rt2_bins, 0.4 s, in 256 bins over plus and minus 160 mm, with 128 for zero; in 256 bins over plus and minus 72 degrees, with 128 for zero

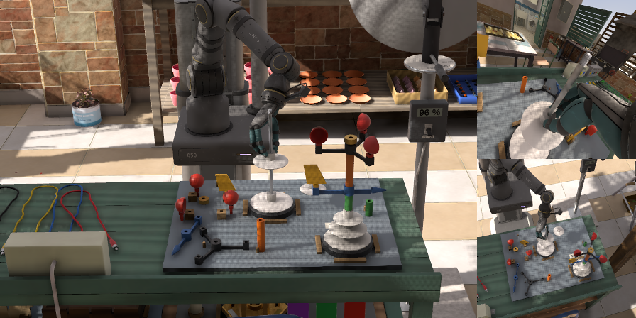R 525 187 1035, 30 19 -93, 58 -82 2, 15, tips 13 23 105, 18 53 106, 3 49 104. Base. Camera 2282 200 1891, -89 -4 -45, -3 100 -3

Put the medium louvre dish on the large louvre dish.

0 127 128 78 128 128 128 254 128 128 128 128 128 128 128 128 128 128 128 128
